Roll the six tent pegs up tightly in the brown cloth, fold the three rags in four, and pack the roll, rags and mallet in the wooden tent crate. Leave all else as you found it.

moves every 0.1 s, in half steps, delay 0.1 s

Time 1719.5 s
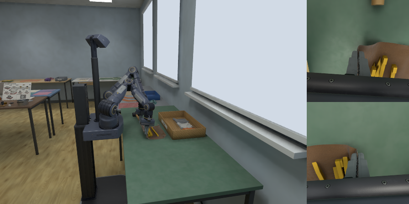C514 R486659608486599497403486480002e445564659 L470656668487599498597513521002e450541716

R514494501497500514500 L518492501498500512500
R516494503497500514500 L520494504498500512500
R516494503497500514500 L520494504497500514500
R514496503497500514500 L518494503497500514500
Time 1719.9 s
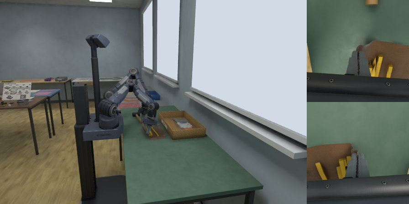C514 R489658609477597495405476480002e449566658 L474654669478598496595522520002e452545719

R514496503497500516500 L520492504497500514500
R514496503497500514500 L520492504498500512500
R512498500497500514500 L520494504498500512500
R510500500497500514500e528526493 L518498503497500516500
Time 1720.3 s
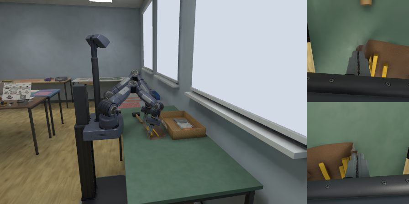C514 R493657609466594493408466481002e455568656 L479653670469595494593532520002e455549720

R510500500497500516500e526524493 L518502503497500518500
R510500502497500516500 L518504503497500518500
R510502502497500514500 L518504501495500517500
R508502499497500514500 L518504501497500518500
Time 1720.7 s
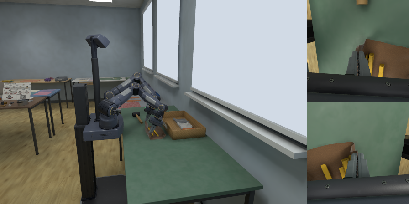C514 R495657610456589491413455481002e460573654 L483653671457590492588544519002e460556720

R508500501497500514500 L516504503497500516500
R504500501498500510500 L510502502498500510500
hold
hold
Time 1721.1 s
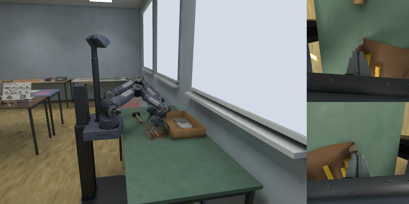C514 R497658610449585489417448482002e464576652 L486654671449585490583552518002e464562719

hold
hold
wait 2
R494498499501500494500 L487496496502500490500
R491496496502500488500 L475494493504500480500
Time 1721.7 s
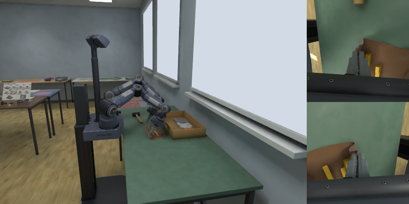C514 R497658610449585489416448482002e464576652 L486654671449586490584552518002e464563719

R488492498503500484500 L469492492504500476500
R490494498503500484500 L470494495504500478500
R491496496503500486500 L472496495504500478500
R489496496503500486500 L473500493504500480500
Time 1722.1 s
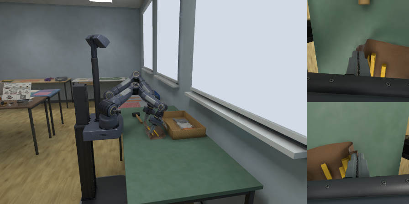C514 R495657610459591491411458481002e460572654 L480653670464593492591536519002e458553720

R489494496503500486500 L471504493503500482500
R488494498503500484500 L471506493503500482500
R488496498505500485500 L469508492503500484500
R489498496504500487500 L469508492505500485500
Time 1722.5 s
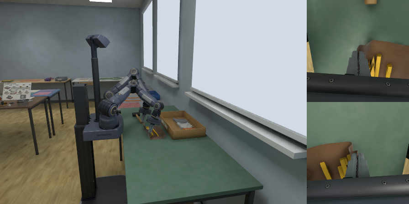C514 R493656609469595493407468481002e454568656 L474654669477597495595523520002e453546720

R489500496503500486500 L472510495505500485500
R487500496503500484500 L473514493503500486500
R484500497503500484500 L474516495502500488500
R486500497503500486500 L475520493502502490500
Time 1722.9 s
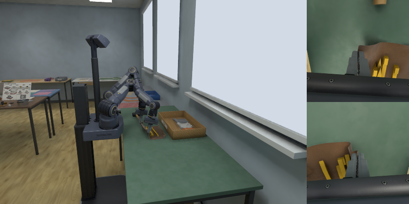C514 R490656609479598496404479480002e450565657 L468657668487599497597513520002e451542716

R486500497503500486500 L475522493502500490500
R487502496503500486500e480494507 L475522493504500491500
R487502496503500484500e481494505 L478522496504500491500
R487502496503500484500e481492503 L484526497501500492500
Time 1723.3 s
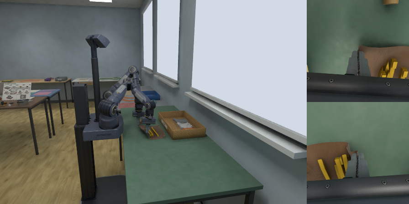C514 R488657608490599497403489480002e445562658 L463662666495600499598506520002e451540711

R488502498504500487500e484490501 L488530498501500492500e519510473
R491502496503500486500 L488530498501500494500e520510469
R494500497 L492518499501500496500e513506476
Le504502489
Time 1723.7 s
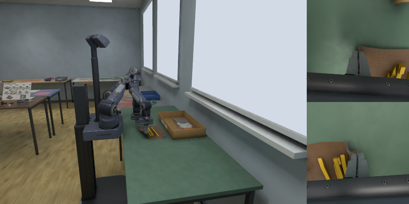C514 R485657608500600500402500480002e441560659 L461668666499600499598501520002e455541704

hold
hold
L498500500502500500510
L498498500
L498496500500500500518
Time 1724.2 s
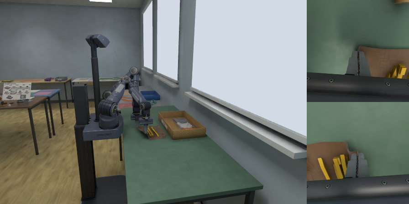C514 R485657608500600500402500480002e440560659 L461668666500600500598500520002e456541702

L500496498500500498500
L500496498
hold
L498496500
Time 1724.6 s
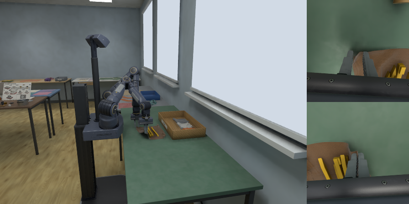C514 R486657608500600499402500480002e440560659 L461668666500600500598500520020e455540702

L498486500
L498476500
L498472500
L496472497
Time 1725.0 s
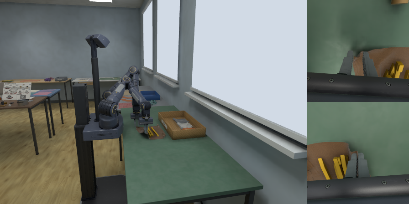C514 R486657608500600499402500480002e440560659 L461665666500600500598500520020e453538704

L498472500
L498474500
L498482500
hold
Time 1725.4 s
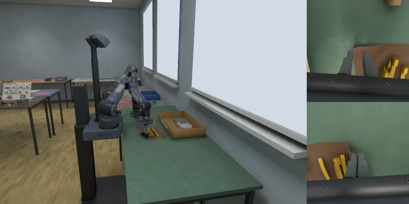C514 R486657608500600499402500480002e440560659 L461659666500600500598500520020e448535707

hold
hold
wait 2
L500500500
hold
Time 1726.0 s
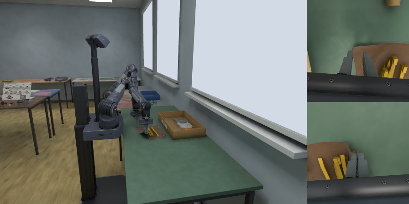C514 R486657608500600499402500480002e440560659 L461659666500600500598500520020e448535707

hold
hold
L518486493496498499500
L537474486492496499496
L548468482488496498500
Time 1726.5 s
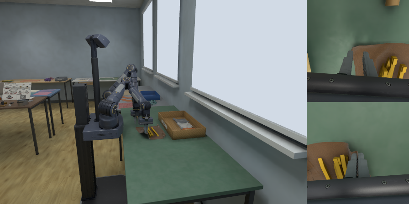C514 R486657608500600499402500480002e440560659 L463658666500600499598500520020e448535708

L546470482488496498494
L546476482490496498500
L548482480492496499500
L549492476492498501496
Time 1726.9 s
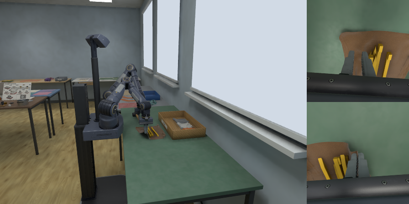C514 R486657608500600499402500480002e440560659 L473652663502600491597500523014e446536714

L549498474492498501494
L549502474492496501500
L549502474494496501500
L549502474494496501500
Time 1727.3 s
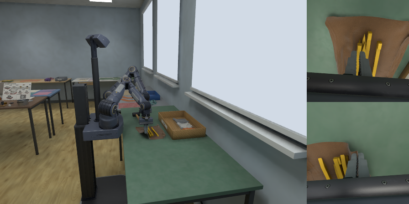C514 R486657608500600499402500480002e440560659 L484651658501599485597503526006e451541714

L549502474492496501495
L549506476492498501500
L549510476494498501500
L547516476493496503500
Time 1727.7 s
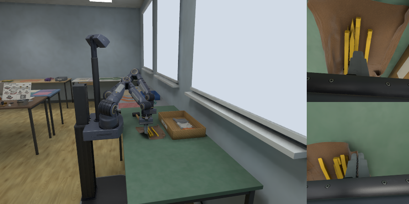C514 R486657608500600499402500480002e440560659 L495652653500598480596505528000e457547714

L545520478493496503500
L542522479493498503500
L540520481493498503500
L525512488496498501500e518534501
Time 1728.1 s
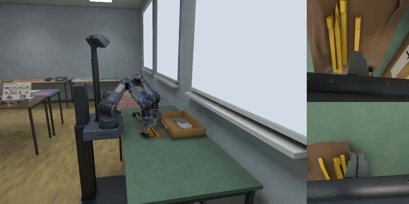C514 R486657608500600499402500480002e440560659 L505656648498597475595509529000e464556712

L509504496
hold
hold
hold
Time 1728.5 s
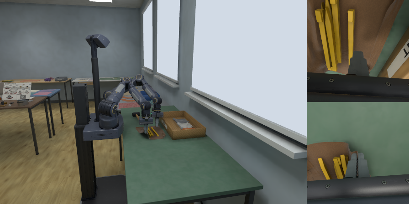C514 R486657608500600499402500480002e440560659 L508658646498596473595511530000e466560712

hold
L499512494504502501500
L500524490508502501500
L500530488508502501500
